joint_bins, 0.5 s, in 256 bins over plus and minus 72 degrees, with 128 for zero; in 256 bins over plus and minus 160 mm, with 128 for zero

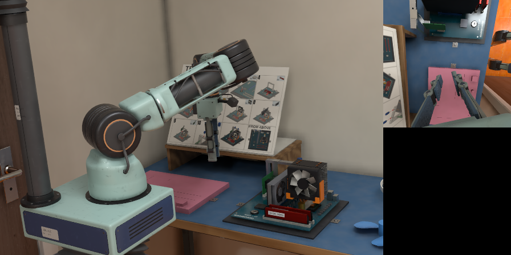R joints 29 73 76 84 108 -79 122, 595 103 133, 1 0 -100, -95 -32 -1, 30. Torso joints 394. Base. Camera -940 -894 726, 79 55 -27, 55 -83 -8

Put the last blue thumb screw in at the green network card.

107 132 130 134 122 128 102 56 129 128 128 128
